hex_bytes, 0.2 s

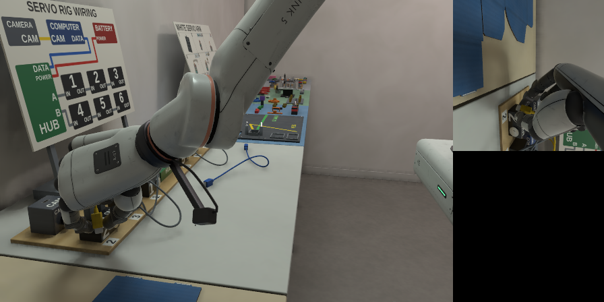R -201 282 590, -22 70 68, -95 0 -31, 0, tips 32 58 174, 34 90 180, 8 53 98, -14 52 85, -30 52 79. Base. Camera 344, 0 28 96, 100 -1 0

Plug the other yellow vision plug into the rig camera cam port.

87F76A78C7CD7E27E3FFF800800800800800800800800800800800800800800800800800800
